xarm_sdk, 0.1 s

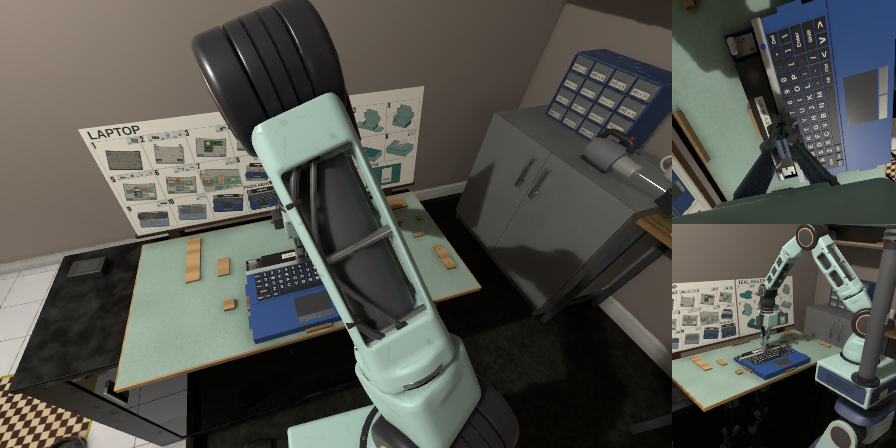R 490 96 64, 0 0 -100, -100 -6 0, 0. Base. Camera -1 117 686, 67 -16 -72, -23 -97 0
arm.set_servo_cartesian([490.2, 95.6, 64.0, 179.9, 0.1, -86.8])
arm.set_gripper_position(0)
base.move(0.0, 0.0, 0.0)

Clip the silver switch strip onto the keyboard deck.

arm.set_servo_cartesian([488.1, 95.6, 90.0, 179.9, 0.1, -86.8])
arm.set_gripper_position(264)
